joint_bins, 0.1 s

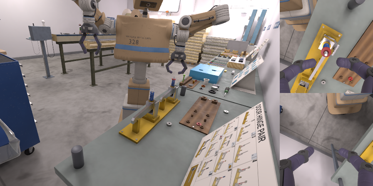R joints 142 36 -124 111 -75 37 74, 357 -291 1147, 0 0 -100, 12 99 0, 50, tips 0 -33 146, 0 33 147. L joints 119 35 -110 138 -70 14 97, 274 227 1032, -1 -1 -100, 6 100 -1, 36, tips 0 26 130, 0 -26 131. Torso joints 565. Base. Camera 1217 -6 1311, -91 1 -42, -2 100 8

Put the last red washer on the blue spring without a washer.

128 128 128 128 128 128 128 101 128 128 128 128 128 128 130 131 128 125 126 130 123 72 128 128 128 128 128 128 128 128 128 128
